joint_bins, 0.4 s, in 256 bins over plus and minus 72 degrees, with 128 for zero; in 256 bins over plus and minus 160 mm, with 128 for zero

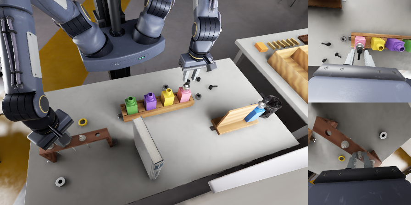R joints 3 38 -22 83 -7 54 -50, 514 -375 129, 0 0 -100, 55 -83 0, 20. L joints -17 32 -7 97 -19 56 12, 474 153 180, 0 0 -100, -17 -98 0, 29. Torso joints 540. Base. Camera 826 -215 693, -48 28 -83, 44 90 5

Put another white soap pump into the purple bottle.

128 128 128 128 128 128 128 14 128 128 128 128 128 128 128 17 128 128 128 128
